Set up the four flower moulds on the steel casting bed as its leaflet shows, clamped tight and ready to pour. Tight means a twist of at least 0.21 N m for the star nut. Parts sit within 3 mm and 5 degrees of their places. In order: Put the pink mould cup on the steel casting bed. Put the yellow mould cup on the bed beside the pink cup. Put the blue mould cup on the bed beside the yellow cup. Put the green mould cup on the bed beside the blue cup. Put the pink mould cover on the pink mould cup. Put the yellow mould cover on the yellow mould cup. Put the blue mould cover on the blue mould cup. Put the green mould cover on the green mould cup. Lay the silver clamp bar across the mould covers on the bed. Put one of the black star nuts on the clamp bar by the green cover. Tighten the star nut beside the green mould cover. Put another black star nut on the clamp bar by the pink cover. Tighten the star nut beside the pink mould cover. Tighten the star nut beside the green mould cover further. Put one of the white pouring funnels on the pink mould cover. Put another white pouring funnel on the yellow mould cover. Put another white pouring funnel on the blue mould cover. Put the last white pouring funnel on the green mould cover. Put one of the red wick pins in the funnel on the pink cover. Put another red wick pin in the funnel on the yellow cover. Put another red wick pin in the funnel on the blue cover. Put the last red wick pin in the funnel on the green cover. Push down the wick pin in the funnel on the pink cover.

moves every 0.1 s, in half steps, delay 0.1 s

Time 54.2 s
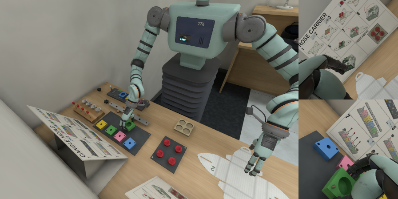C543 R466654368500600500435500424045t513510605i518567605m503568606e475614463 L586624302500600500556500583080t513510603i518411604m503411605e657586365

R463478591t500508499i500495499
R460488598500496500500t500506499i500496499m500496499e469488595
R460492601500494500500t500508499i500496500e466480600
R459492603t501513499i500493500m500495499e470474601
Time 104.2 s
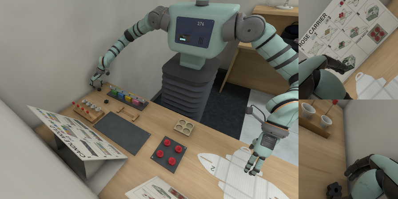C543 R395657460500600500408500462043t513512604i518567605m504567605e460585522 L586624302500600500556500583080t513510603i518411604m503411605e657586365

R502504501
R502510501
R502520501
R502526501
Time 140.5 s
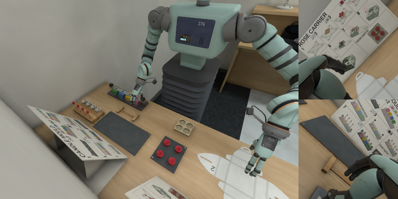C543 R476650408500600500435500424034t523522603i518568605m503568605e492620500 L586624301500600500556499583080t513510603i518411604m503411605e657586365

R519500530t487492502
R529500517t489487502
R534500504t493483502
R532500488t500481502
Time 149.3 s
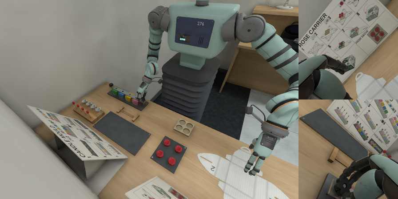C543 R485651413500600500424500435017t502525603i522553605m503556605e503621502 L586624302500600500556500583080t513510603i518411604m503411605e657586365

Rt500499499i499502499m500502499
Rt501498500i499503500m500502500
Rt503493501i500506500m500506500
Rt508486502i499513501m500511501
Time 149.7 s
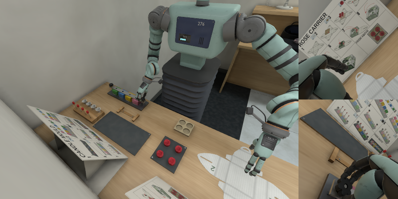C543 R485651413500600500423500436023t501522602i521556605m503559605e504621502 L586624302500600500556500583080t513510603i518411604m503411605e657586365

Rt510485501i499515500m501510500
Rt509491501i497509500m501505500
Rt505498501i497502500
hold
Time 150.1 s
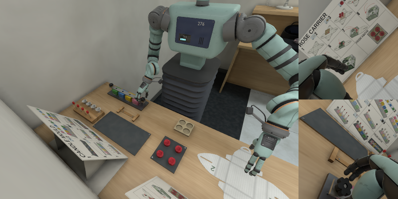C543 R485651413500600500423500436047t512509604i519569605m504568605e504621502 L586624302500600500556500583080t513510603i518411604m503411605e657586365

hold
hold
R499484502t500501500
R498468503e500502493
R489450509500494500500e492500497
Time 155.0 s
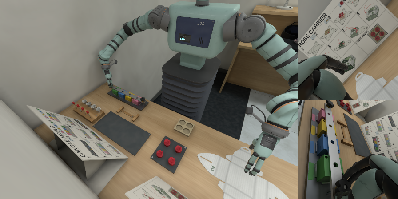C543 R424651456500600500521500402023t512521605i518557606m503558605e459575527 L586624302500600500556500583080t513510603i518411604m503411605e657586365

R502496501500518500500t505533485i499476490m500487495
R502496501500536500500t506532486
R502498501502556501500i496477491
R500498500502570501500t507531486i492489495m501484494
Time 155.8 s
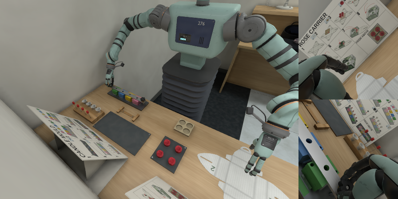C543 R425651456501600500452500412017t509524604i518550604m502557605e466576535 L586624302500600500556500583080t513510603i518411604m503411605e657586365

R493496503501580503500t510530486i499485494m502486494
R493496503501568503500
R495496504502550501500
R497496505500526500500t507529487
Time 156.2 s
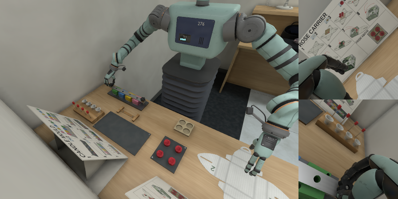C543 R424651455500600500415500447017t512524604i519551604m504557605e480595531 L586624302500600500556500583080t513510603i518411604m503411605e657586365

R497496505
hold
R497496505502502501500
Rt509528488i498486494m500487495
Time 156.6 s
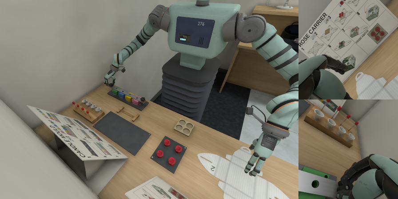C543 R424651455500600500412500453017t511524604i519551604m504557605e481597530 L586624302500600500556500583080t513510603i518411604m503411605e657586365

hold
R497496505500506500500
R497496505500524500500
R497496505500548500500
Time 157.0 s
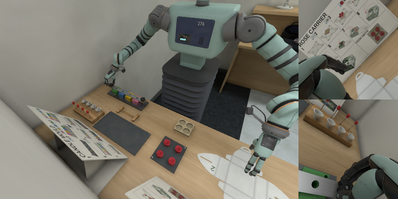C543 R424651455500600500410500457017t511524604i519551604m504557605e482599529 L586624302500600500556500583080t513510603i518411604m503411605e657586365

R497496505500576500500
R497496505500592500500t509527488
R497496505501582498500
R499496504503558499500
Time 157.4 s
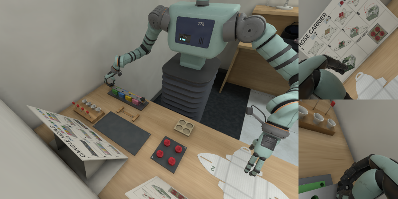C543 R423651455500600499401500512017t510524604i519550604m504557606e492616510 L586624301500600500556499583080t513510603i518411604m503411605e657586365

R501496506502532501500
Rt514528488i497488495m500485493
hold
hold
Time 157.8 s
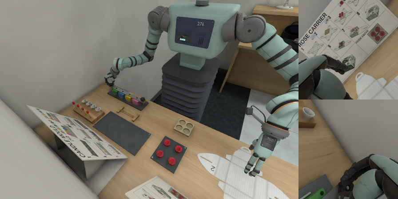C543 R423651455500600500405500531017t507524604i519550604m504558606e494619505 L585624302500600500556499583080t513510603i518411604m503411605e657586365

Rt516529487i498487495
R499496504501504498500
R498496506501516498500t516530486m500484493
R498496506500534500500
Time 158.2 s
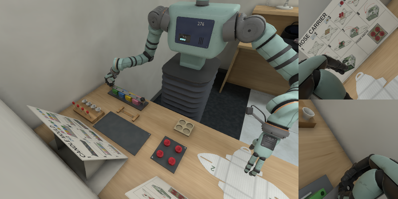C543 R423651455500600500406500533018t509524604i518550604m503558605e495619502 L586624302500600500556500583080t513510603i518411604m503411605e657586365

R498496506500556500500e514522418
R501498506501570498500t499525488i499484492m501486495e506518405
R506496502501562498500t493509497i500488495
R510494500502546501500t492502501i501492497m501490497e504506430
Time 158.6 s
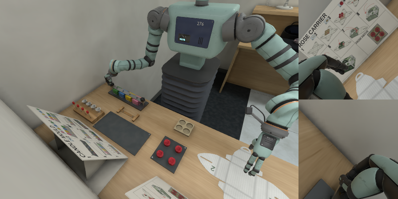C543 R422651456500600500427501569000t523547595i515543601m503554604e497623484 L585624302501600500556499583080t513510603i518411604m503411605e657586365

R511494498502526501500t493500501i502494498e500502461
Rt492482507i501509503m500497500
Rt492482508i501509503m500496500
Rt492483507m499494499
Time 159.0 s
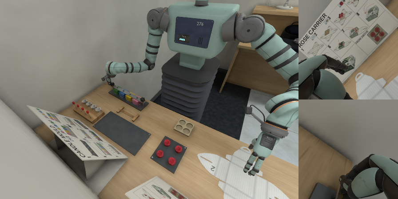C543 R422651456500600500440499580000t522541599i516545603m504556606e496623480 L585624302501600500556500583080t513510603i518411604m503411605e657586365

Rt493491503m499492498
Rt496496501i501504501m499490497
R502496501500500500500m499489497
Ri502502500m499488496
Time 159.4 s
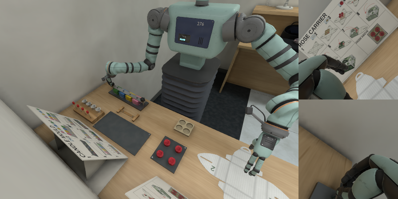C543 R422651456500600501440499580015t513527605i517552605m504557607e496623480 L585624302501600500556499583080t513510603i518411604m503411605e657586365

Ri501500500m499488496
R506498499i500499500
Rt500501499m500488495
Rt500496499i500504500m500493495
Rt499489499i500510500m500500496
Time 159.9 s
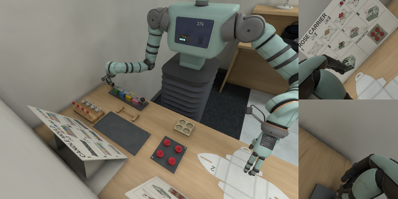C543 R422651456499600501440499580015t513526605i518552605m503555607e496623480 L585624302501600500556500583080t513510603i518411604m503411605e657586365

Rt499482499i500515500m499506496
Rt500487500m499507497
Rt500494501m499508498
Rm499506500
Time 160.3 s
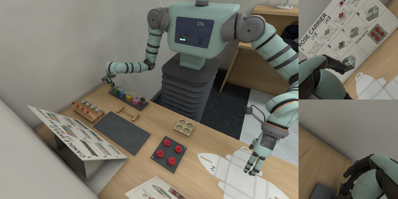C543 R422650456499600501440499580041t512511604i518566605m503562603e496623480 L586624302500600500556500583080t513510603i518411604m503411605e657586365

Rm499505500
Rm500503502
Rm501501502
hold
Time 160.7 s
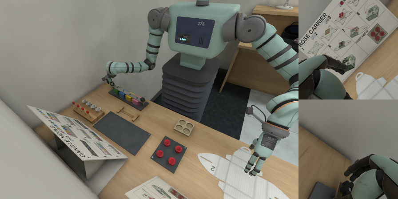C543 R423651456500600501440499580044t512511605i518567605m502568604e496623479 L586624302500600500556500583080t513510603i518411604m503411605e657586365

hold
hold
hold
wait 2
R499498504
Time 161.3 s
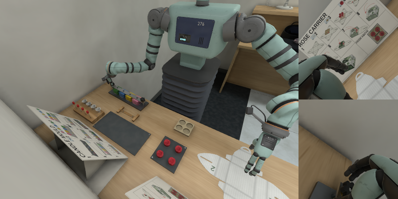C543 R423651456500600501440499580044t512511605i518567605m503568605e496623479 L586624302500600500556500583080t513510603i518411604m503411605e657586365

hold
hold
R515500513498484499500
R528502523498464499500
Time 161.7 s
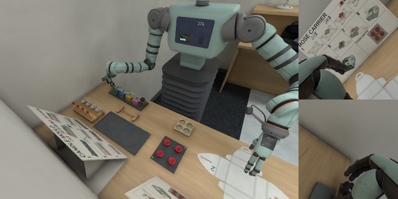C543 R424651457500600501436500577044t512511605i518567605m503568605e497623483 L586624302500600500556499583080t513510603i518411604m503411605e657586365

R518500520498436499500e502484622
R506498509498414499500e473460651
R502498504498404499500e455434656
R501500503498400499500
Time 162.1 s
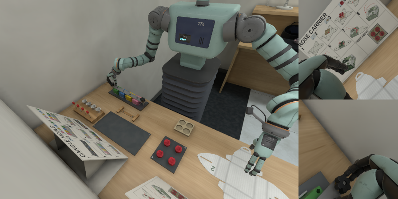C543 R426651459499600501404499529044t512511605i518568605m503568605e493616512 L586624302500600500556500583080t513510603i518411604m503411605e657586365

R502500501498398496500
R502498501498400496500
R500496500497400498500
R500496500497398498500
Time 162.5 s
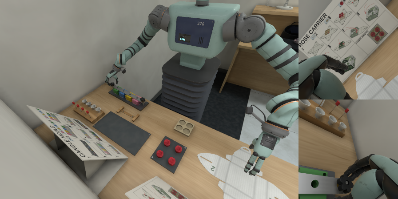C543 R427651459500600502411501455044t512511605i518568605m503568605e480593534 L586624302500600500556500583080t513510603i518411604m503411605e657586365

R500496500497398498500e398350523
R501496498497406498500
R496494502498432499500
R493494503498458499500
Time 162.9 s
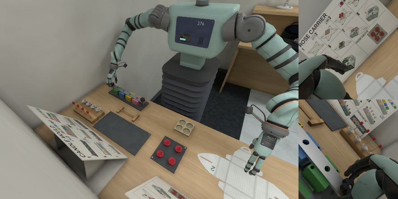C543 R427652459500600501458501409044t512511605i518568605m503568605e459563533 L585624302501600500556500583080t513510603i518411604m503411605e657586365

R505496496497466498500e431414434 Le502500501
R497496501500472500500e463454458
R490492508501476503500
R501492503498472499500
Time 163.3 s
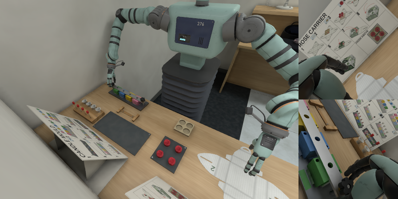C543 R426652459500600501479501402044t512511605i518568605m503568605e452555527 L585624302501600500556499583080t513510603i518411604m503411605e657586365

R501494503498468499500
R501496503499462502500
R500496500499460502500
R501498498500474500500
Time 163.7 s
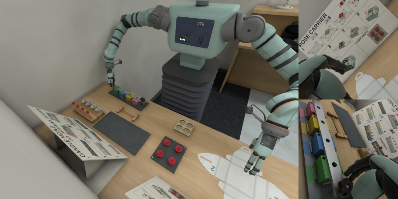C543 R426651459500600500506500400044t512511605i518568605m503568605e457565530 L586624302500600500556500583080t513510603i518411604m503411605e657586365

hold
hold
Rt500504499i500497500m500497500
Rt500509499i500491500m500491500
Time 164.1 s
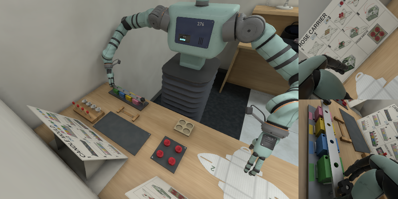C543 R426651459500600501510501400043t512512605i518567605m503567605e457566530 L585624302500600500556500583080t513510603i518411604m503411605e657586365

Rt500512500i500488500m500488500
Rt500511500i500488500m500488500
Rt500509500i500494500m501500500
Rt501505498i500495498m500498498
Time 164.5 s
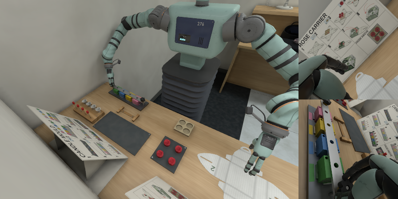C543 R426651459500600501510501400025t512520605i518557606m504559606e457566530 L586624302500600500556500583080t513510603i518411604m503411605e657586365

Rt502518494i499488496m500494497
Rt504529488i499481492m500489496
R499496502500504500500t504530487i499480492m500488496
R500496500500518500500t504530487i499479492m500486496
R498496499500532500500e491470499
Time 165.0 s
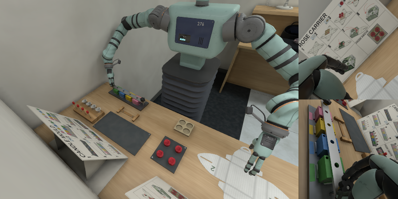C543 R427651459500600501507501400020t511523604i519552604m503559605e457565530 L586624302500600500556500583080t513510603i518411604m503411605e657586365

R497496498500532500500t505529487i498489495m501484494
R496496499500528500500i497490496
R494496498500526500500t508530486
R491498499502528501500
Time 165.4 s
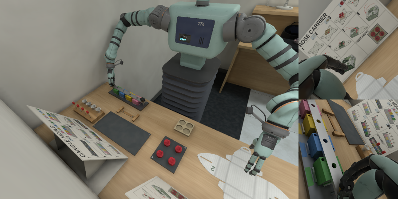C543 R427651459501600501485501401018t508524603i519548603m505560606e454558528 L586624302500600500556500583080t513510603i518411604m503411605e657586365

R491498499501526503500e472454467
R493496500498524499500t502523489i499487494m499483495e502494504
R493498500498530499500
R489498502500538500500i499490496
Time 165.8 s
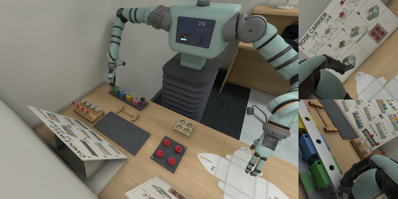C543 R428651458501600501468501405008t513530602i518542601m504559606e455557529 L586624302500600500556500583080t513510603i518411604m503411605e657586365

R487496505501532503500t505526488i498497499
R487498505501516503500t505523490i498499500m499483494
Rt505520491i499500500m499483494
Rt503516494i500498499m499484495
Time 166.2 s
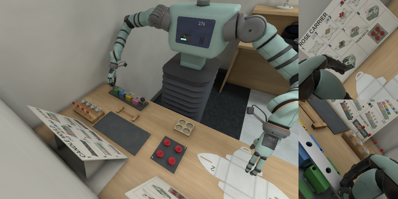C543 R428651458501600500453500412008t512530603i517541601m505561607e461566534 L587624302500600500556500583080t513510603i518411604m503411605e657586365

Rt502513496i500500499m499486496
Rt501507498i499500500m499493498
Rt500501499i500501500m499500500
Rt500500499i500502501m500501500
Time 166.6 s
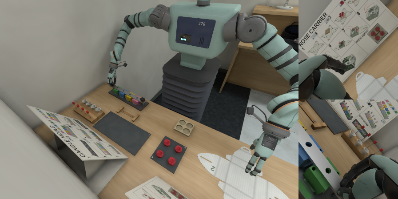C543 R428651458501600500453500412010t512529603i517540601m505562607e461566534 L586624302500600500556500583080t513510603i518411604m503411605e657586365

Rt500499500m500502500
Rt500499500i500504501m500502500
Rt500498500i500505501m500503500
Rt500490500i500519503m499506498
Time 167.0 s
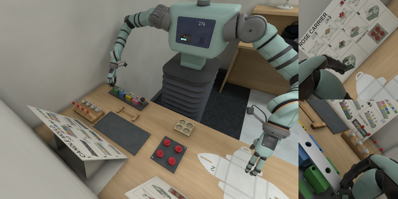C543 R428651458501600500453500412014t512527603i518541601m505566607e461566534 L586624302500600500556500583080t513510603i518411604m503411605e657586365

Rt501485501i500527504m498510498
Ri500533503m499506498
Ri498537502
Ri498538501m500498500
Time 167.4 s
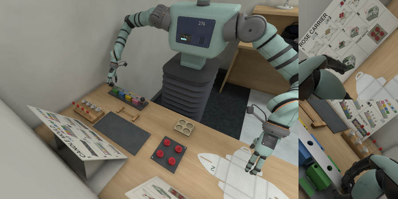C543 R428650460500600500453500412038t513513604i518553602m504575605e461565535 L586623302500600500556500583080t513510603i518411604m503411605e657586365

Rt500498500i497537499
Ri498513499m499495500
Ri501489502
Ri502482503m500498500
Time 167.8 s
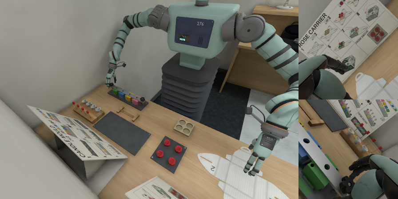C543 R426652459501600501452501412053t513511604i516583603m503570605e461565534 L585624302501600500556499583080t513510603i518411604m503411605e657586365

Rm500497500
Ri500493501
Ri500497500
hold
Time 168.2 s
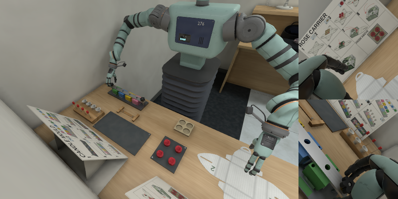C543 R426651459500600500452501412046t513511604i518568606m503570606e461566534 L586624302500600500556500583080t513510603i518411604m503411605e657586365

R501496498m500497500
R503496499
Rm500497499
Rm501497499
hold
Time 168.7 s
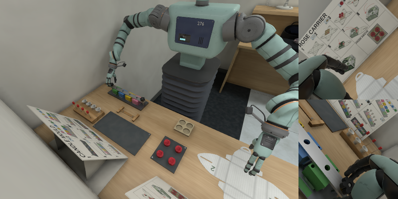C543 R426651459500600501452501412045t513511604i518568605m503569605e461566534 L586624302500600500556500583080t513510603i518411604m503411605e657586365

R500498500500496500500
R495498497498482499500
R493500488498468499500e432424440
R497500486498470499500e425416418 Le502500501
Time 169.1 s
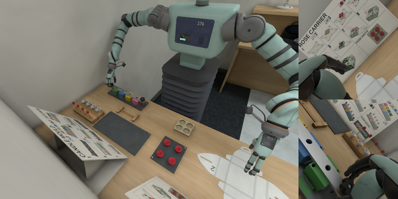C543 R426652457501600500464500407043t513511604i518568605m504566605e453558527 L586624302500600500556500583080t513510603i518411604m503411605e657586365

R491494503501482503500m500501500e442418422 Le502500501
R487490513501488503500e463440441 Le502500501
R495490511500488500500
R504496508501484498500
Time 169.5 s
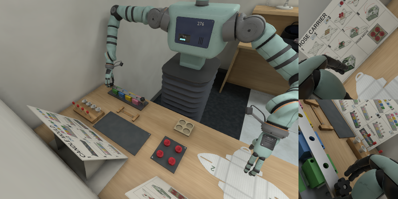C543 R423651457500600499476499403044t513511604i518568605m504567605e444545514 L585624302501600500556500583080t513510603i518411604m503411605e657586365

R507498504501484498500
R503498502500484500500
R502498501502484501500
R503498499500484500500
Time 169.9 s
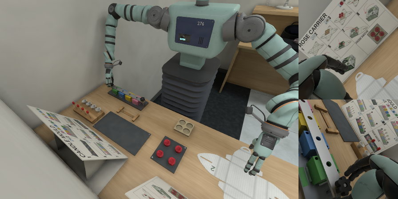C543 R424651458500600500488500401044t513511604i518568605m504567605e443543511 L585624302500600500556500583080t513510603i518411604m503411605e657586365

R503498499500482500500
R502498501500474500500
R503496502500468500500
R501496503500478500500
